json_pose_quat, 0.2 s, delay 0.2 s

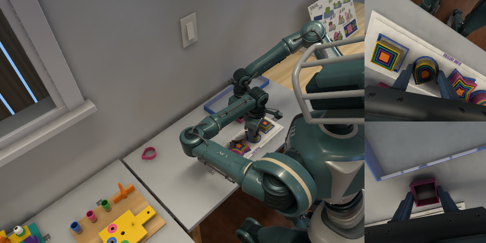R 449 -93 25, 0 0 -100, -6 -100 0, 52. L 325 -35 34, -1 0 -100, -28 96 0, 54. Base. Camera -140 649 963, 57 -40 -71, -66 -75 -10
{"right": {"position": [0.449, -0.093, 0.025], "rotation": [0.002, 1.000, -0.030, -0.002], "gripper": 0.052}, "left": {"position": [0.325, -0.035, 0.034], "rotation": [0.004, 0.142, -0.990, 0.000], "gripper": 0.054}, "base": [0.000, 0.000, 0.000]}

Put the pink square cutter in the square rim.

{"right": {"rotation": [0.001, 1.000, -0.030, -0.001], "gripper": 0.049}, "left": {"position": [0.327, -0.031, 0.060], "rotation": [0.004, 0.146, -0.989, 0.001]}}
